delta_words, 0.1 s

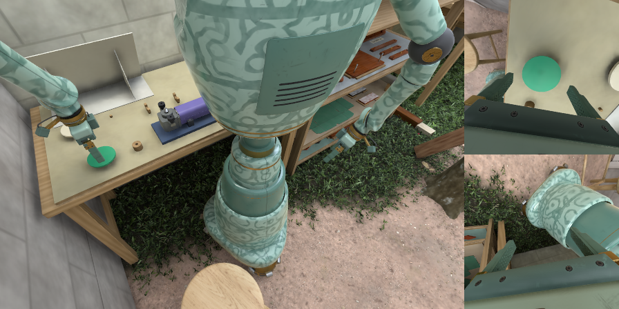R 409 764 632, -46 89 -4, -56 -32 -77, 110. L -453 566 504, 1 100 1, -55 0 84, 109. Base. Camera 1408, -1 77 64, 100 1 0

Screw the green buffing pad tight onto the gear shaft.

R right 0 L down 4 tipaway 0 B500500500
